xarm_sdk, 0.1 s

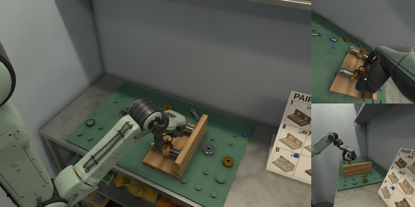R 493 -69 124, 0 0 -100, 100 0 0, 20, tips 23 29 129, 23 82 131, 8 55 75, -13 52 67. Base. Camera 7 -443 841, 56 49 -66, 64 -77 -3
arm.set_servo_cartesian([493.2, -68.5, 124.5, -179.8, -0.1, 90.1])
arm.set_gripper_position(148)
arm.move_thumb(22.9, 29.0, 129.2)
arm.move_index(22.8, 81.8, 130.7)
arm.move_middle(8.2, 54.5, 75.5)
arm.move_ring(-13.4, 52.2, 67.3)
base.move(0.0, 0.0, 0.0)

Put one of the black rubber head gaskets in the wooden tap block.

arm.set_servo_cartesian([493.3, -68.6, 114.4, -179.8, -0.1, 90.1])
arm.set_gripper_position(35)
arm.move_thumb(22.6, 33.4, 127.8)
arm.move_index(23.7, 76.1, 128.5)
arm.move_middle(8.2, 54.6, 75.5)
arm.move_ring(-13.4, 52.3, 67.3)
base.move(0.2, 0.0, 0.0)
